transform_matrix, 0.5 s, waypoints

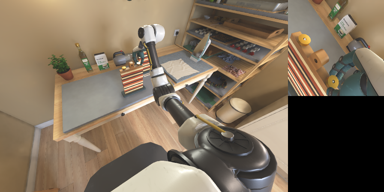R 624 -303 292, 0 0 -100, 90 44 0, 20, tips 14 28 124, 24 64 126, 6 63 125, -10 40 65, -21 39 59. Base. Head -29 49. Camera 81 -42 666, 55 -31 -78, -48 -88 2
matrix: -0.440 0.898 -0.002 0.624 0.898 0.440 -0.003 -0.303 -0.001 -0.003 -1.000 0.292; gripper: 0.020; thumb: 0.014 0.028 0.124; index: 0.024 0.064 0.126; middle: 0.006 0.063 0.125; ring: -0.010 0.040 0.065; little: -0.021 0.039 0.059
base: 0.000 0.000 0.000
head: -0.498 0.850

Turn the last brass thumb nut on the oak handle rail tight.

matrix: 0.646 0.763 -0.004 0.624 0.763 -0.646 0.003 -0.302 0.000 -0.005 -1.000 0.292; gripper: 0.004; thumb: 0.016 0.039 0.121; index: 0.023 0.057 0.123; middle: 0.006 0.059 0.123; ring: -0.010 0.040 0.060; little: -0.021 0.039 0.055
